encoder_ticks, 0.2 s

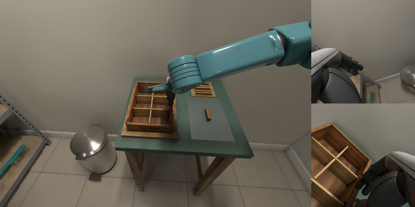R joints 120 45 -115 122 -126 82 -72, 540 -216 105, 4 -1 -100, 91 -41 4, 18, tips 15 30 124, 21 63 125, 4 63 125. L joints 143 62 -66 95 94 -115 34, 438 361 472, 0 0 -100, -100 0 0, 96, tips 15 12 123, 21 -106 124, 4 -106 125. Torso joints 188. Base. Head -20 46. Camera 197 -28 482, 66 -24 -72, -35 -94 0
3415,2556,740,3439,611,2978,1226,18,15,30,124,21,63,125,4,63,125,3673,2754,1292,3134,3114,740,2440,96,15,12,123,21,-106,124,4,-106,125,188,0,0,2048,1816,2567

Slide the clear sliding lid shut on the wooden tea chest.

3432,2675,711,3480,596,2940,1158,18,15,30,124,21,63,125,4,63,125,3670,2755,1291,3136,3113,742,2440,96,15,12,123,21,-106,124,4,-106,125,189,0,0,2048,1817,2567
